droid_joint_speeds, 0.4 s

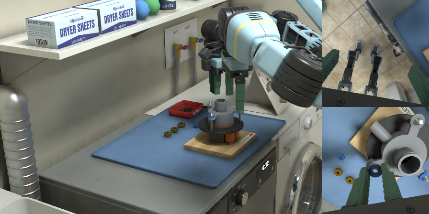R joints -7 103 43 114 -77 94 15, 405 -436 189, 1 0 -100, -30 95 0, 20. L joints 141 9 -84 86 -65 100 -99, 432 -20 306, 0 0 -100, 0 -100 0, 110. Torso joints 417. Base. Camera 735 1301 794, -8 -93 -35, -99 10 -5

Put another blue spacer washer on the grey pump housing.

[0.22, -0.18, -0.01, 0.71, 0.08, 0.10, 1.36, 1.00, 0.00, 0.00, 0.00, 0.00, 0.00, 0.00, 0.00, 0.00, 0.000, 0.000, 0.000, 0.000]
